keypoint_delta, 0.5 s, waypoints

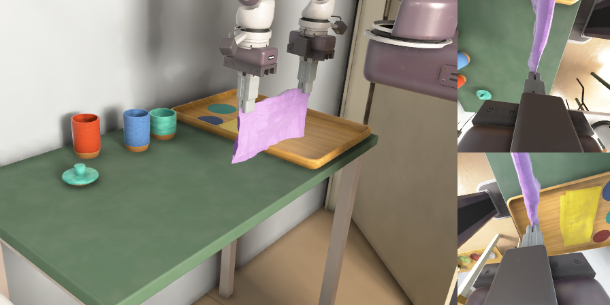R 195 310 1071, -2 100 -1, -74 -1 67, 2. L 54 310 916, -1 100 1, 74 1 -67, 2. Base. Camera 480, 3 41 91, 100 -6 0

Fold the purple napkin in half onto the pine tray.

R620502546506500499499500504 L624502543506499498499500504 B500500500
